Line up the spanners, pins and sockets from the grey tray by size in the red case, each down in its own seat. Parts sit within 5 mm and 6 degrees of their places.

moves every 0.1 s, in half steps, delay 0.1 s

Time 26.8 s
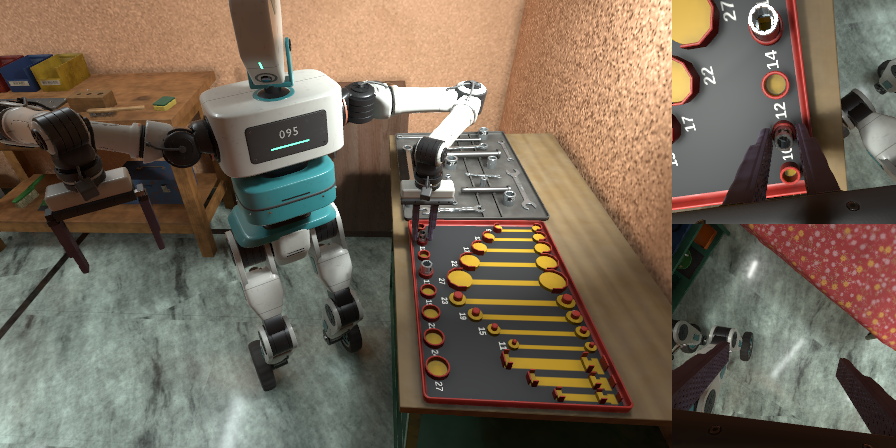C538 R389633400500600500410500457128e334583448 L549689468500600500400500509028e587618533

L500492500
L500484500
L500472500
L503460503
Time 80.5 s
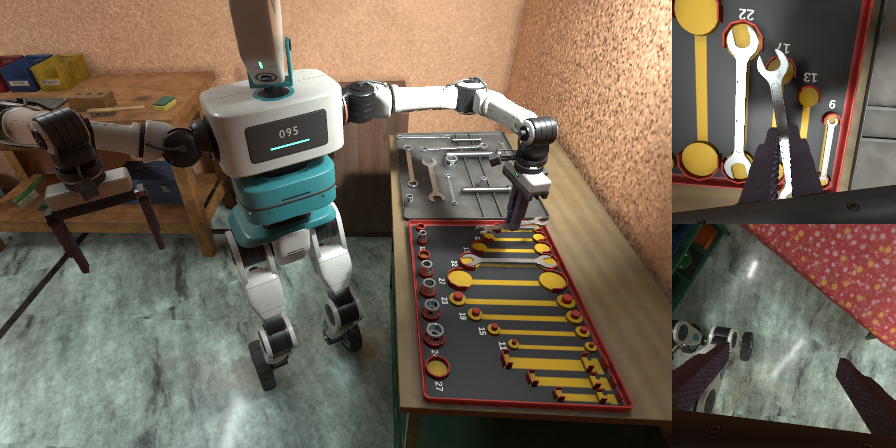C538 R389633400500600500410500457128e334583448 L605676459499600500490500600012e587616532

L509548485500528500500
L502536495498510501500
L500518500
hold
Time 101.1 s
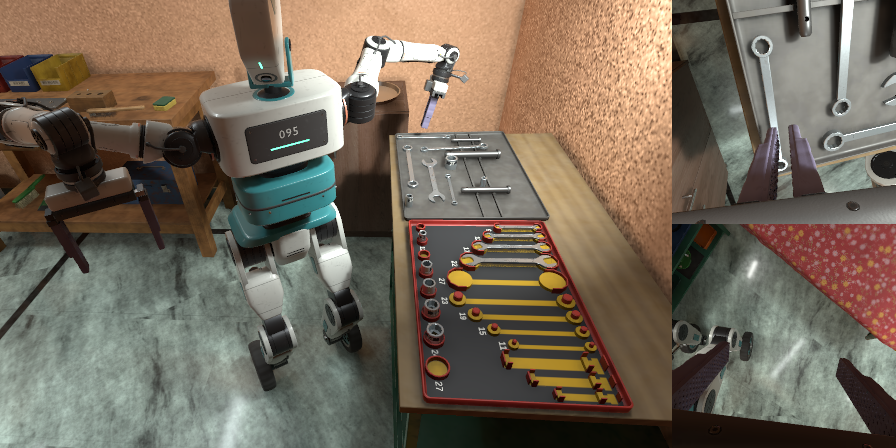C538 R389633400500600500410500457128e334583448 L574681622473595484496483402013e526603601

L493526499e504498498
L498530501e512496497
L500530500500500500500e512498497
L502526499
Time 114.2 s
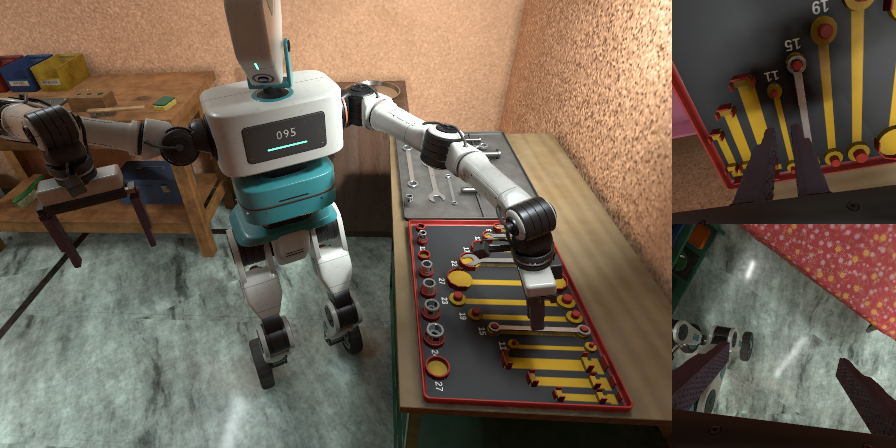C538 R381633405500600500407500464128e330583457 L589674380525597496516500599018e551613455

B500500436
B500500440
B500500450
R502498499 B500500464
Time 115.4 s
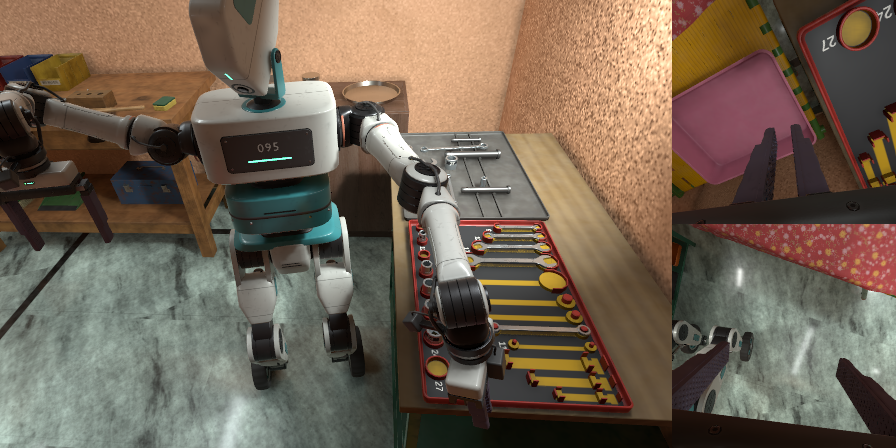C538 R358633409500600500401500489128e322583472 L552673333524597489540500591018e536613415

B559500499
B554500500
B545500500
B534500500
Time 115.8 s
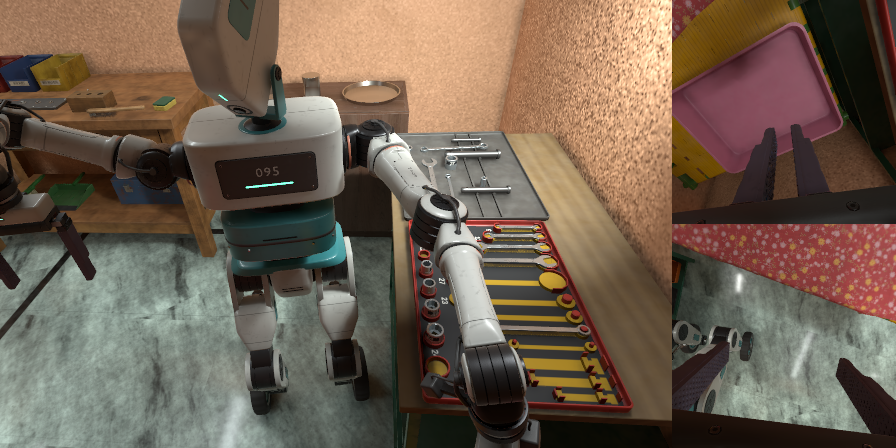C538 R361633383500600500401500489128e324583447 L555674307524597490541500591018e538613389

B521500500
B508500501
B500500509
B498500522
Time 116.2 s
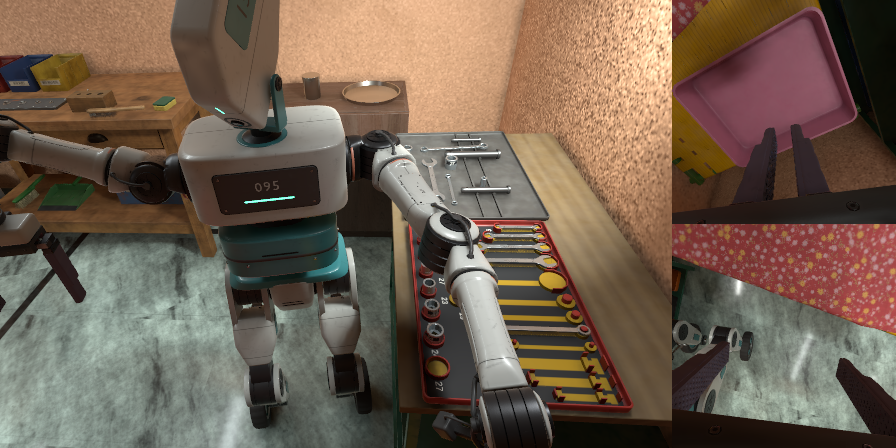C538 R362633372500600500401500489128e326583436 L556674296524597490540500591018e539613378

L503500501 B499500536
L504502500 B500500549
R504500498 L503502501500498500500 B501500559
L503500501 B501500567
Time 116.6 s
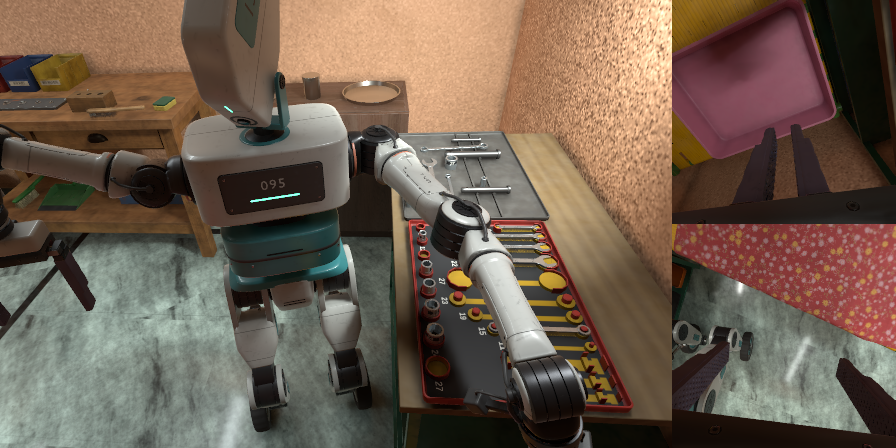C538 R371633364500600500402500479128e328583424 L572673308525597492531500595018e548613388

B501500571
B500500572
R500500500 B500500570
B500500566
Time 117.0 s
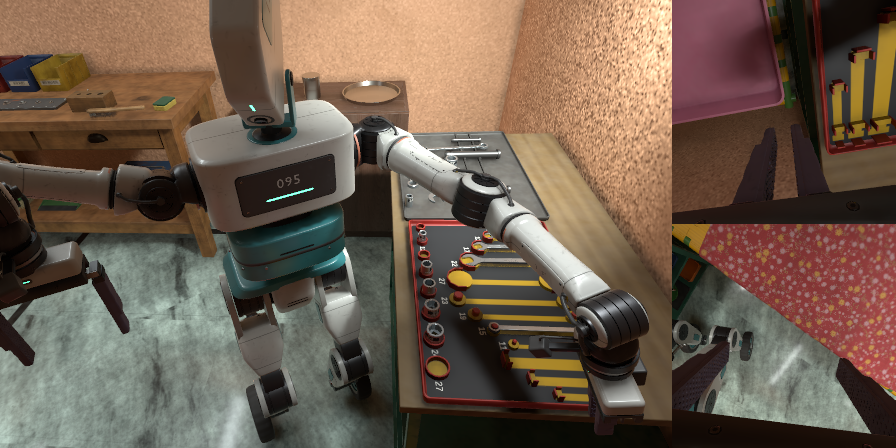C538 R393633348500600500409500459128e339583398 L602674336526597498509500600018e561613409

B500500558
B500500547
B500500535
R497500499 L497500499 B500500521
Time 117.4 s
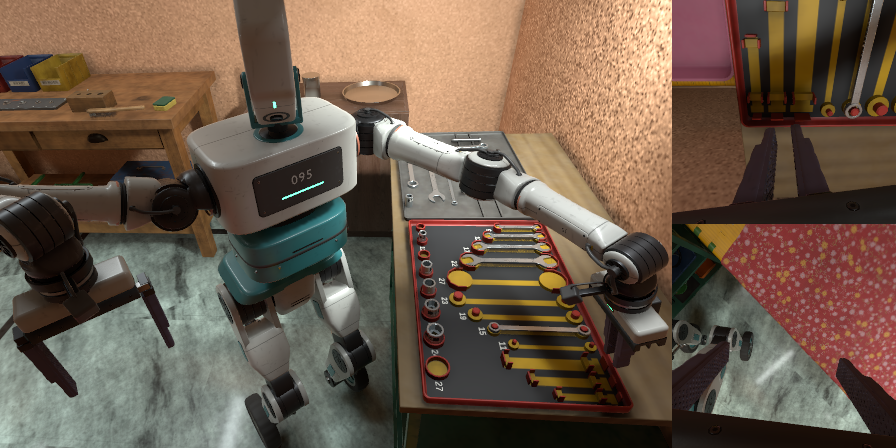C538 R414633339500600500418500443128e352583378 L621674364526597502492500600018e568613429

L497500497
R498500501
R498500501
hold
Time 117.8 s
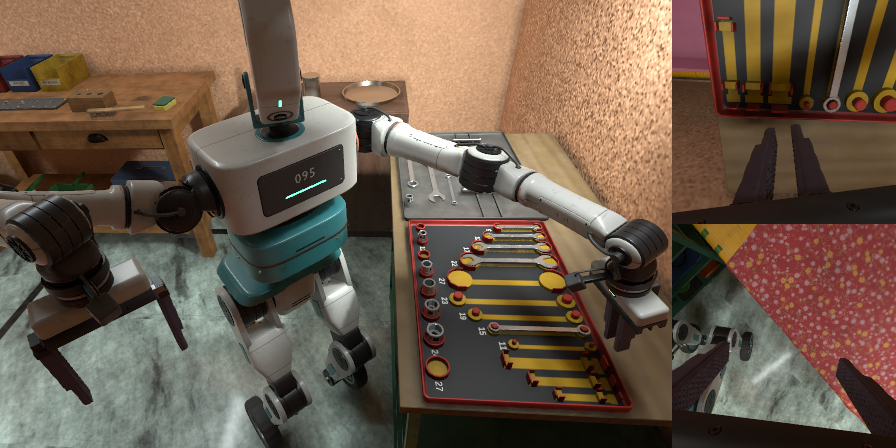C538 R418633338500600500420500440128e355583374 L624674370526597503488500599018e569613432

R500500500
hold
hold
L496500515500496500504
L493500534501492502500
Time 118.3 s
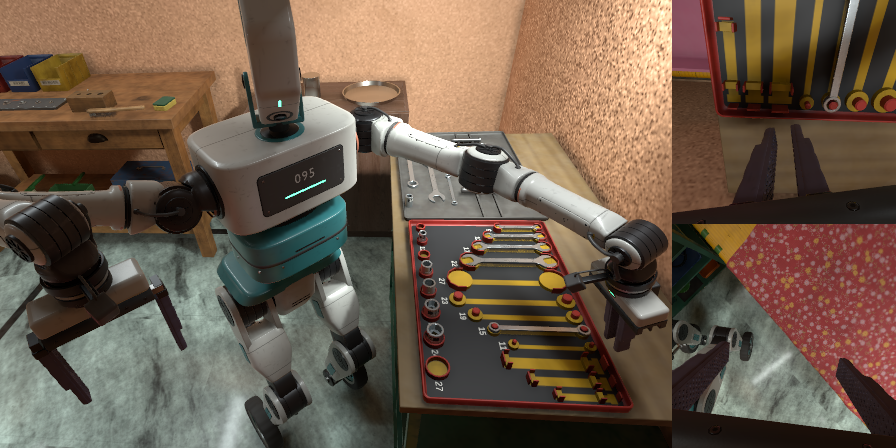C538 R418633338500600500420500440128e355583374 L624674370526597503488500599018e568613432

L489500560499486503500
L480500579498482505500
L476502598499476507500
L473500611499472507500
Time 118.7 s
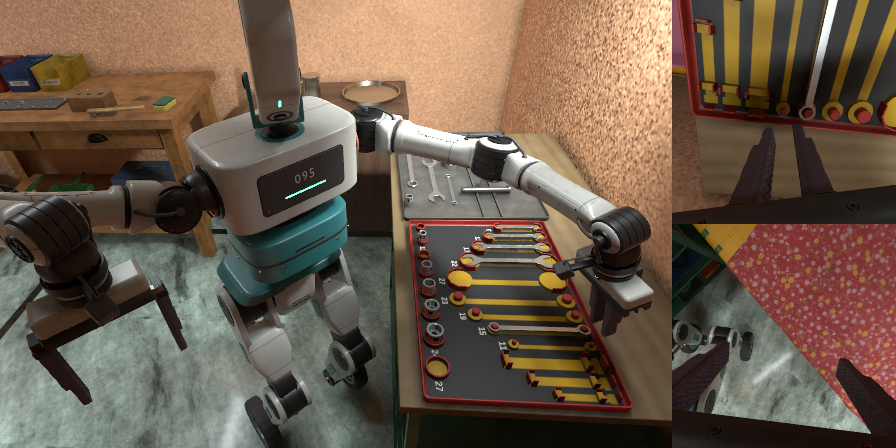C538 R418633338500600500420500440128e355583374 L621673382524597505478500598022e580615449

L471500618499472507500
L472500620499472507500
L471502618499472507500
L471500616499470507500
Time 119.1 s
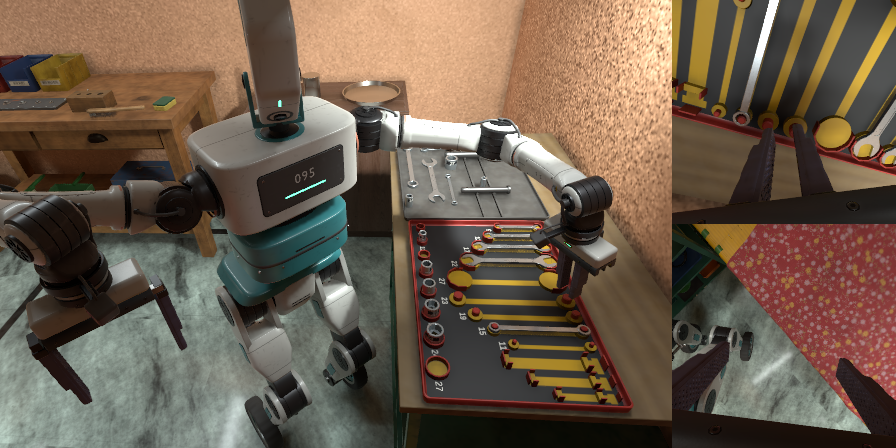C538 R418633338500600500420500440128e355583374 L615673406519598507459501591022e588618474

L471500618499470507500
L473500617499472507500
L473500617499472507500
L472500615499472507500
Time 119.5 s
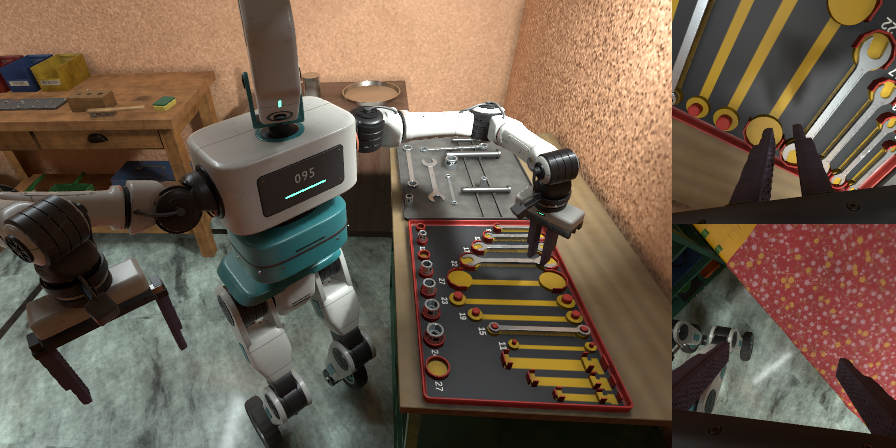C538 R418633338500600500420500440128e355583374 L609673432514599509441501580022e588618499

L472500615498472505500
L472500615498472505500
L472500615496472506500
L472500615496472506500
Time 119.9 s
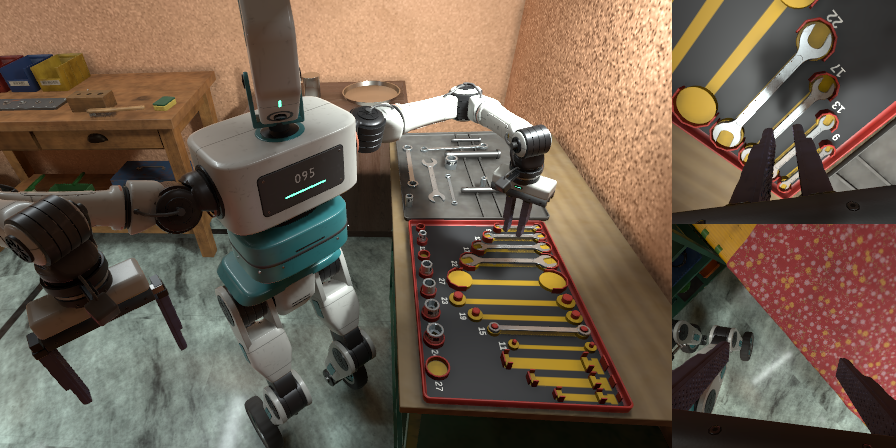C538 R418633338500600500420500440128e355583374 L602673457509599509425501566022e579614523

L474500614497472503500
L473500613497472503500e410478588
L472500613495472504500
L474500614495472504500
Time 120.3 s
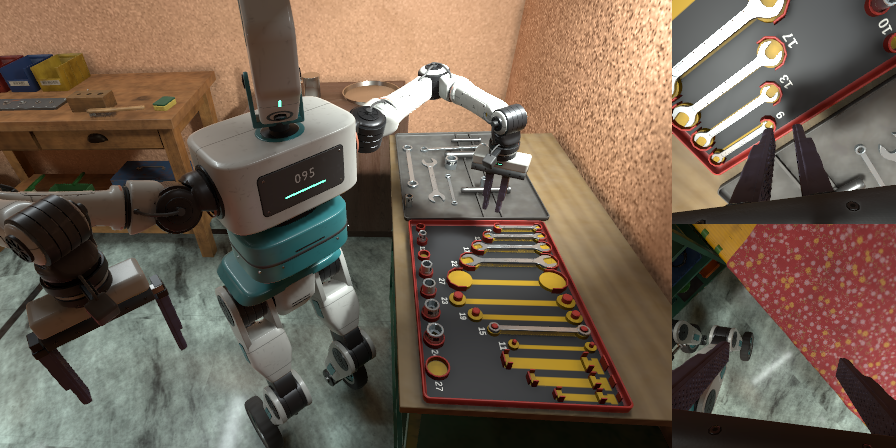C538 R418633338500600500420500440128e355583374 L596673482505600507413501549022e561607545

L474500614497472503500
L473500613496472502500e393490545
L473502613496474502500e394496536
L473506613496474502500e398502528
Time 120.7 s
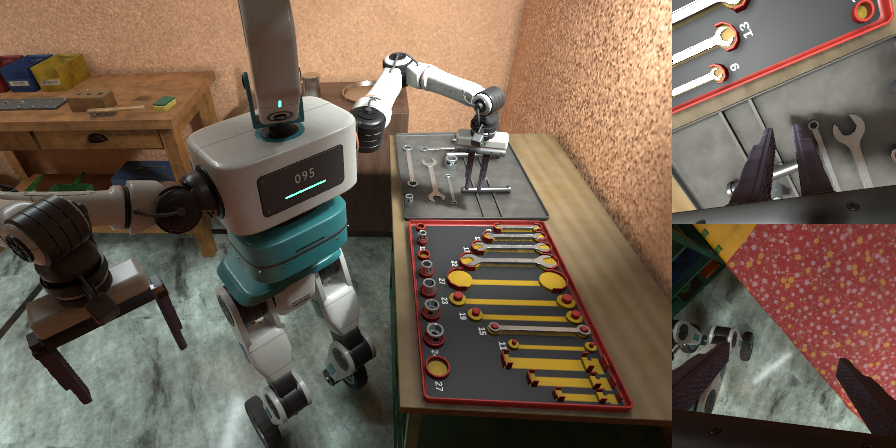C538 R418633338500600500420500440128e355583374 L590673507502600504404501529022e536603558

L475516601496476502500
L478528584496480502500
L488532556498486501500
L495530528
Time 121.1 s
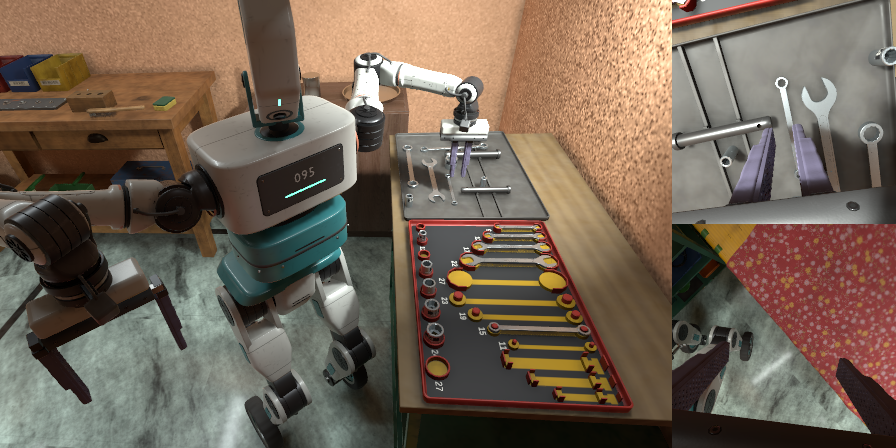C538 R418633338500600500420500440128e355583374 L584677528500600500401500512022e517604562

L498520510503498501500
hold
hold
hold
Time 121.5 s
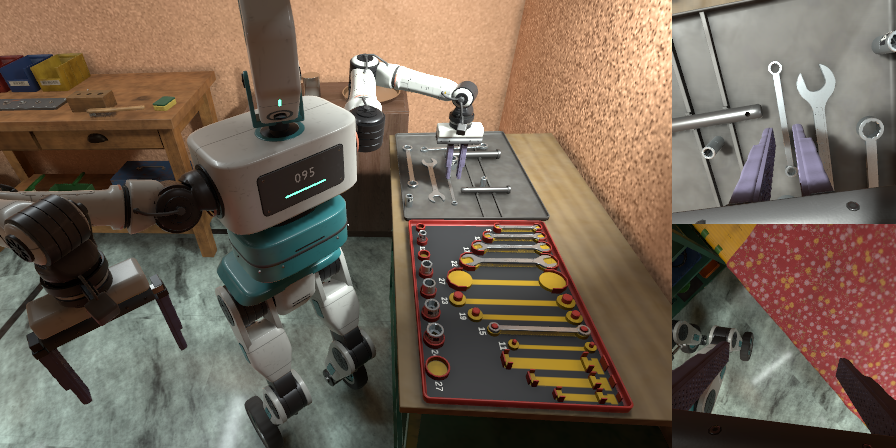C538 R418633338500600500420500440128e355583374 L583681532500600500400500509022e515605562

L500512500
L500524500e503512501
L502534499e501514502
L502540499e501512502
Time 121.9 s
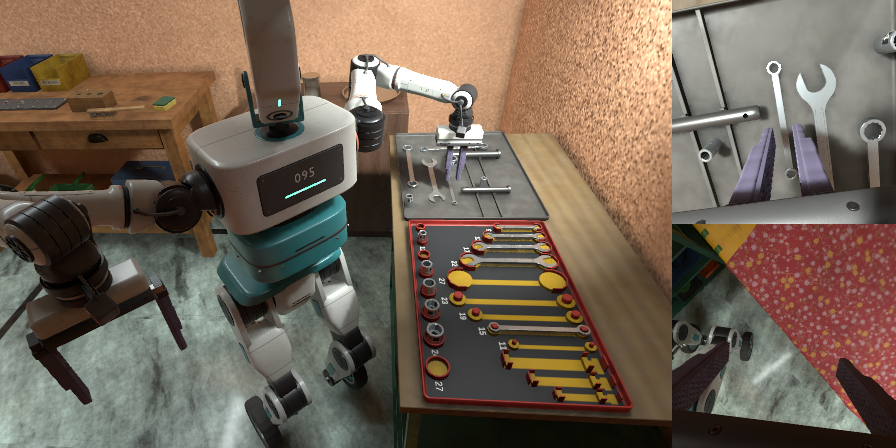C538 R418633338500600500420500440128e355583374 L583684532500600500400500509022e516606562

L501538502e501510502
L500530500e501508502
L500520500
L500512500500500500478
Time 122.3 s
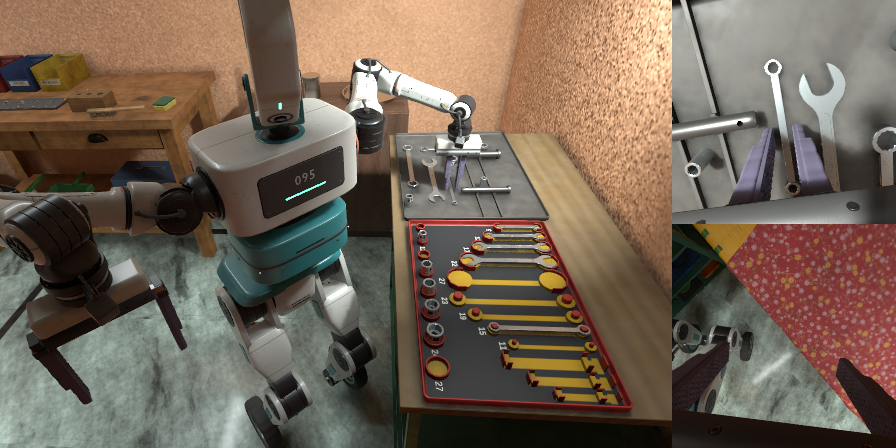C538 R418633338500600500420500440128e355584374 L583692532500600500400500509022e517608562

hold
hold
L500500500
hold
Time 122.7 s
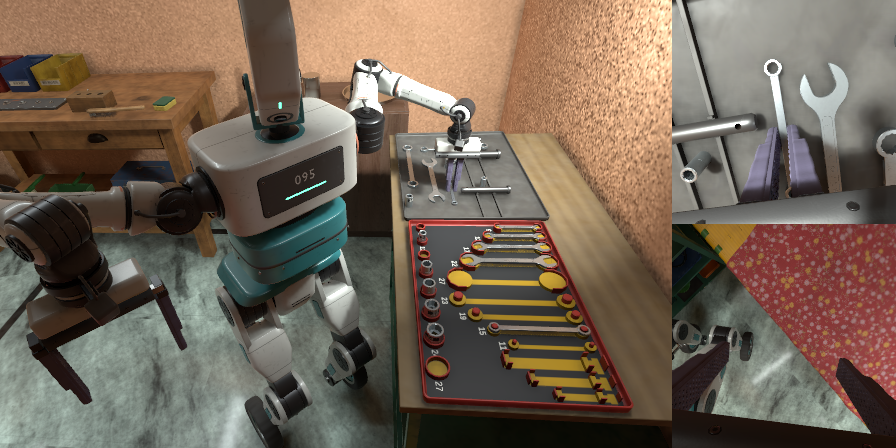C538 R418633338500600500420500440128e355584374 L583693532500600500400500509009e517608562

hold
L500498500
L500490500
L500476500
L500454500
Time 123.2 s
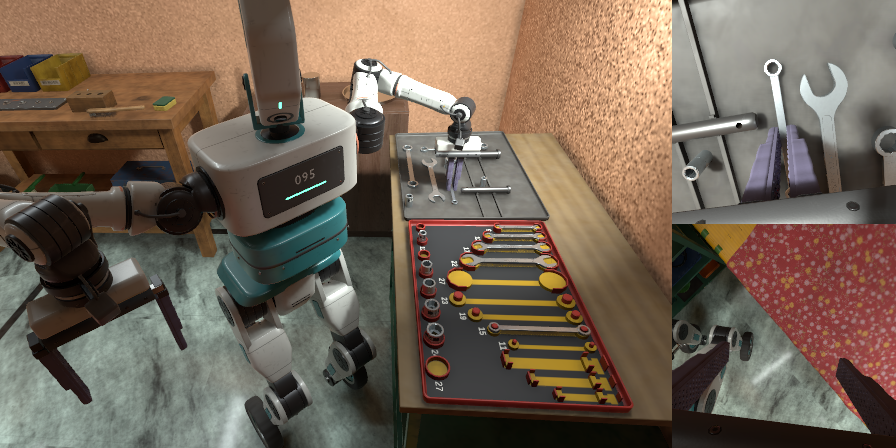C538 R418633338500600500420500440128e355584374 L583693532500600500400500509009e517608562

L499438498e489484500
L502432479500506500500e500486500
L506438454500514500500e521486497
L510454419500524500500e551490492
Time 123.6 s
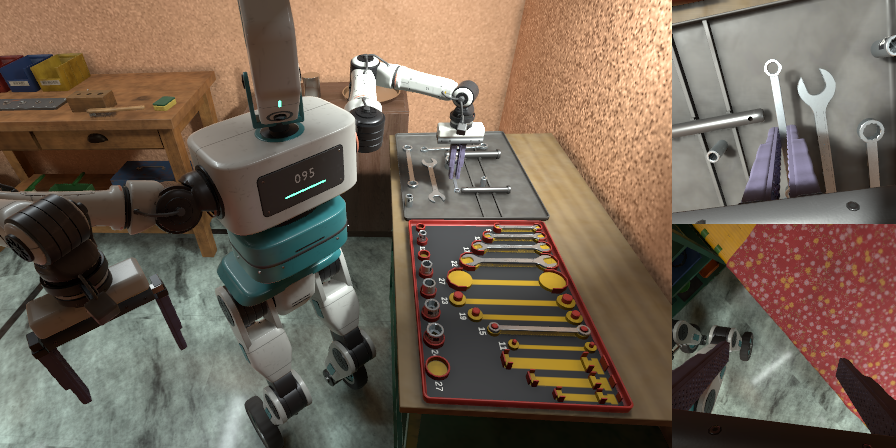C538 R418633338500600500420500440128e355583374 L584679529500600500401500512009e516605562

L513472391500532500500e578500487
L515488377500536500500e598502478
L515498375500538500500e605508471
L515500375498538501500e607510461
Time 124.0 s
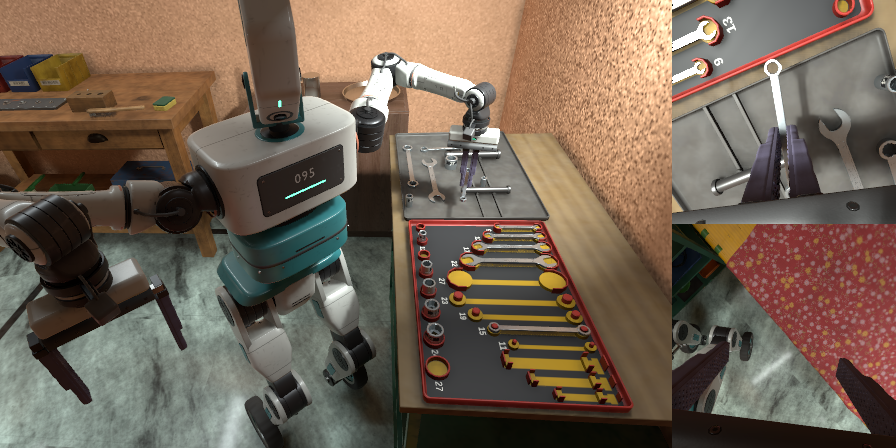C538 R418633338500600500420500440128e355583374 L587673505500600501407500536009e531604560

L515500375498536501500e611516449
L515500375498536501500
L517498376499536498500
L515500375499536498500
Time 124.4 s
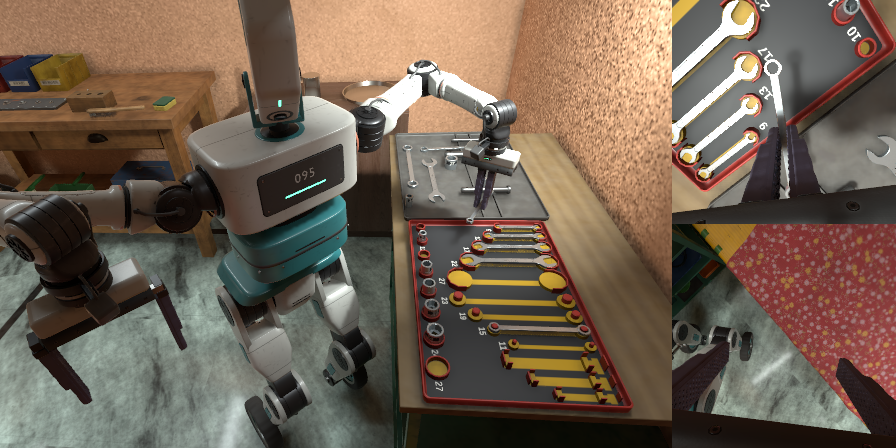C538 R418633338500600500420500440128e355583374 L590673478500600501420499560009e556607548

L513500376498538501500
L515500375498538501500
L515500375499536498500
L515500375499536498500
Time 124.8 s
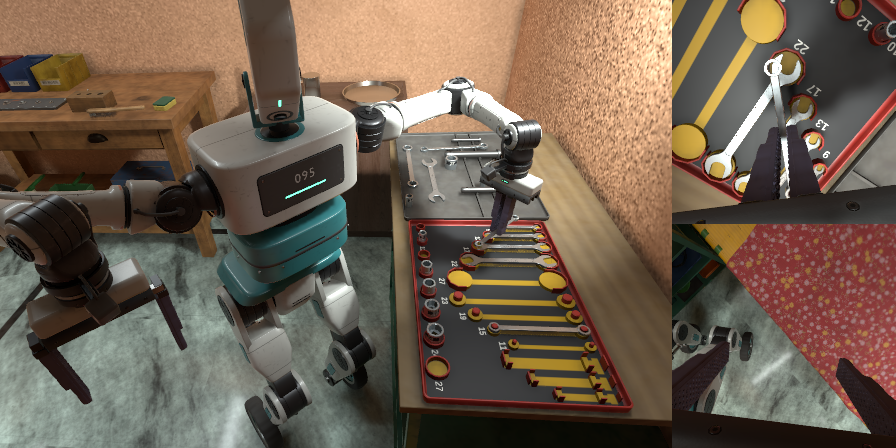C538 R418633338500600500420500440128e355583374 L594673451500600501440499580009e577613527

L515500375497538499500e544518382
L515500375497538499500
L515498375499536498500
L515500375499536498500
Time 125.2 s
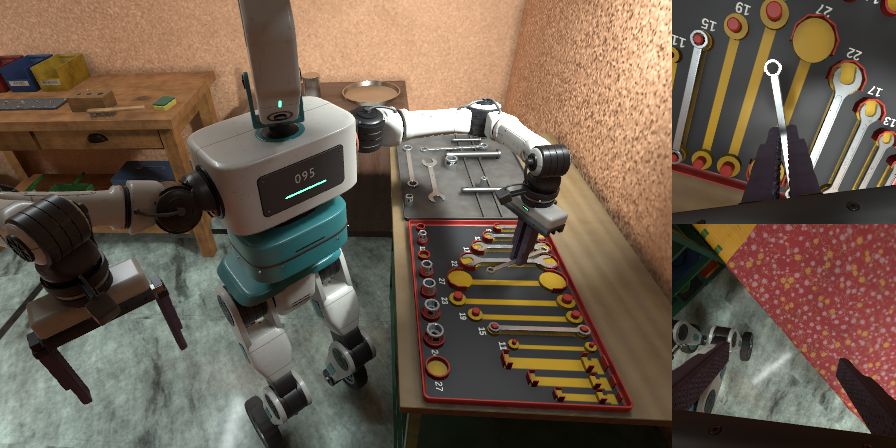C538 R418633338500600500420500440128e355584374 L597674424500600501465499594009e588618500

L515500375497538499500
L515504377497538499500
L516510379499536498500
L516524392498532496500
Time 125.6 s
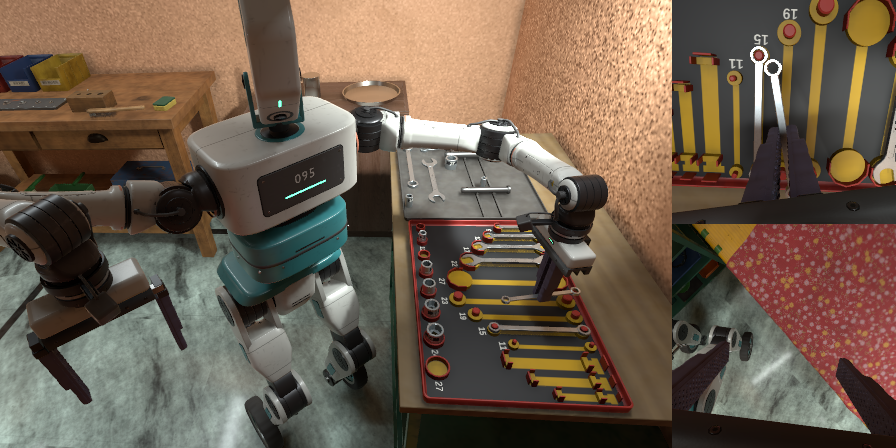C538 R418633338500600500420500440128e355583374 L601674397499600501492499600009e588619472

L511538412497526497500
L510544448497516499500
L506540480
L505524496
